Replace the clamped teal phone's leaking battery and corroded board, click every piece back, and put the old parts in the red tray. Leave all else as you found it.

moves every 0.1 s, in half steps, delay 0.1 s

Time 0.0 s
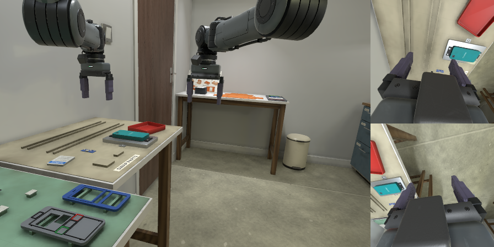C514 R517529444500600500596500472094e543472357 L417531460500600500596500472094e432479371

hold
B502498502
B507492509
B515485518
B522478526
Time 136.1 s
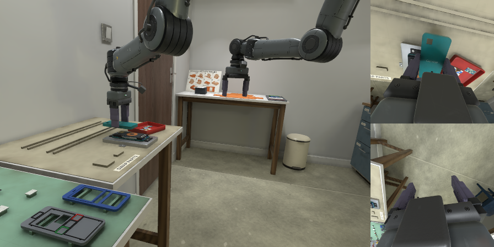C514 R559529510500600500597500524094e604478431 L442556455499600500528500596058e490480383

L553504438
L543508457
L527512472
L513508487
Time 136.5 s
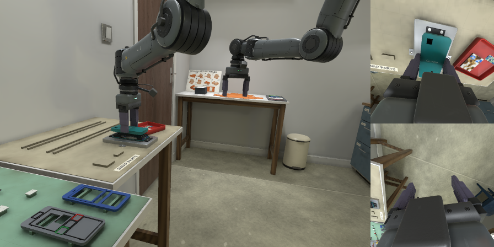C514 R559529510500600500597500524094e604478431 L451557445500600500528500596058e496479372

hold
hold
hold
L498502501502500506500
L500506500503500510500
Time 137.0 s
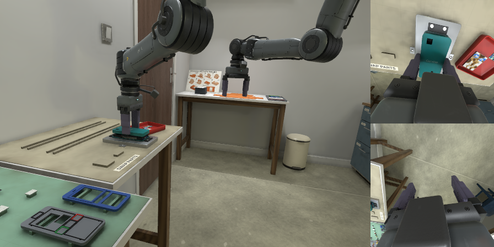C514 R559529510500600500597500524094e604478431 L451558445499600500528500596058e496479370

L499506498502500508500
L500506500
L499504503
L495504504500500500500
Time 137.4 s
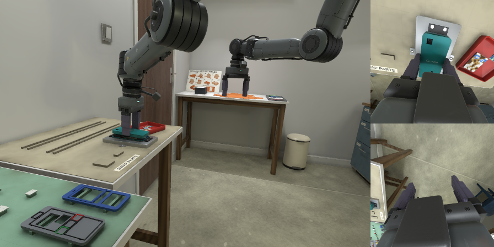C514 R559529510500600500597500524094e604478431 L451559444495600502528500596058e494478368

L494508502499500496500
L496510501498498492500
hold
L497506499
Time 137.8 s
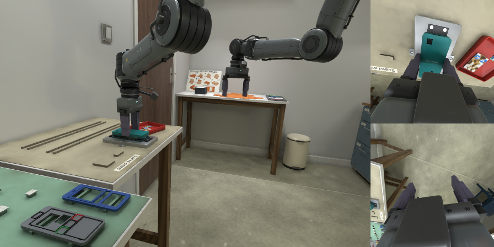C514 R559529510500600500597500524094e604478431 L451560445501600500529499596058e496479372

L498508501
L498508501499500503500
hold
hold
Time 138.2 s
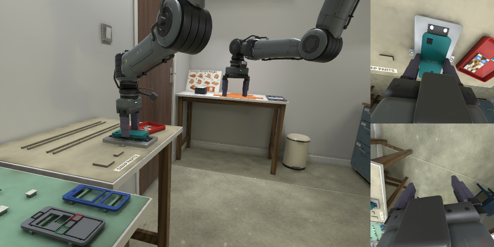C514 R559529510500600500597500524094e604478431 L451560445501600500529500596058e496479373

L500504500
hold
hold
L500498500
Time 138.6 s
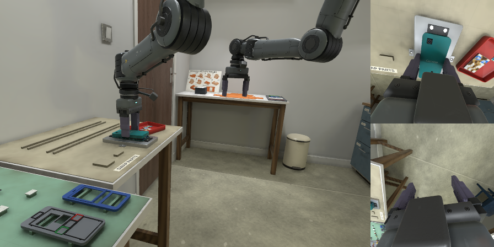C514 R559529510500600500597500524094e604478431 L451560445501600500529500596058e496479372

L500492500
L498488501
L498488501
hold
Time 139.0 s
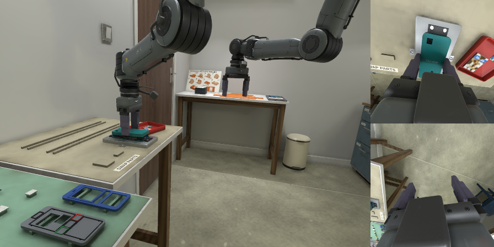C514 R559529510500600500597500524094e604478431 L451558445500600500529500596058e496479372

hold
hold
L500500500502498506500
L500504500503496510500
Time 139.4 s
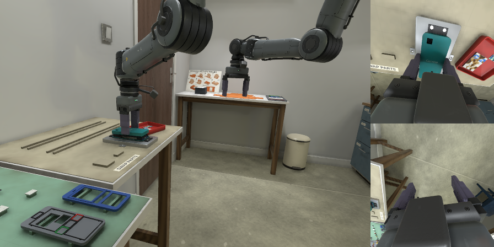C514 R559529510500600500597500524094e604478431 L451558445498600501528500596058e496479370

L501508497502496508500
L500508500
L499504503
L494502502
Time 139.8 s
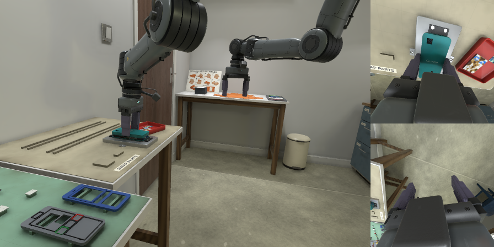C514 R559529510500600500597500524094e604478431 L451559445495600501526500597058e493478368

L494504502501500496500
L496508501499500490500
L498508501
hold
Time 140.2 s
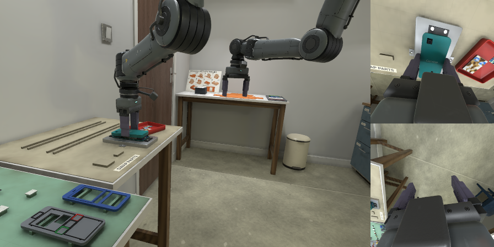C514 R559529510500600500597500524094e604478431 L450560445501600500526500597058e496479373

L500508500
hold
L500508500
hold
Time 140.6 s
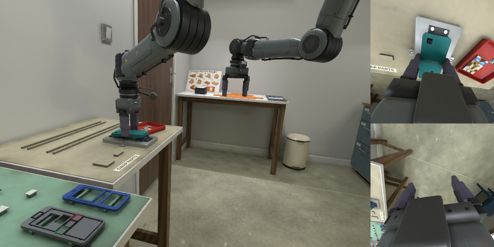C514 R559529510500600500597500524094e604478431 L450560445501600500526500597058e496479373

hold
L500500500
L500492500
L500488500
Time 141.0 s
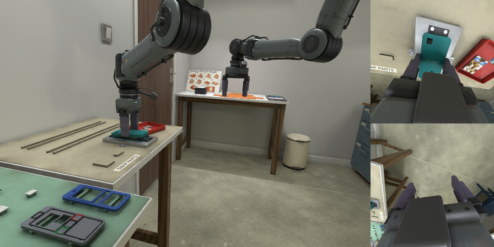C514 R559529510500600500597500524094e604478431 L451559445500600501526500597058e496479372

L500490500
hold
hold
hold
L500500500500500506500
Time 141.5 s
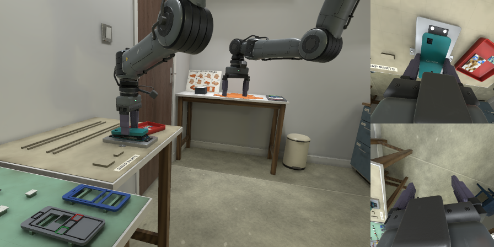C514 R559529510500600500597500524094e604478431 L451558445500600501526499597058e497479372

L499504498501500510500
L501506496
L500506500503500501500
L499506503
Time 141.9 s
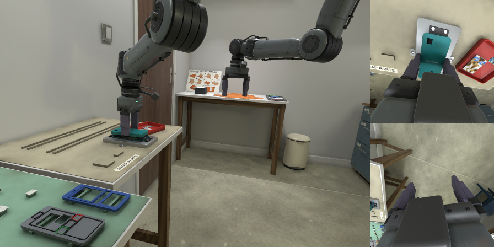C514 R559529509500600500597500524094e604478431 L451559444495600501526500597058e494478368

L496504501
L494504500498500494500
L496506501497500490500
L501510497
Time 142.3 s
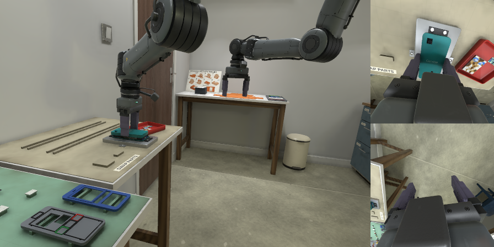C514 R559529510500600500597500524094e604478431 L450559445497600502526499596058e495479371

L501510497496500495500
L501508497
L501508497
hold
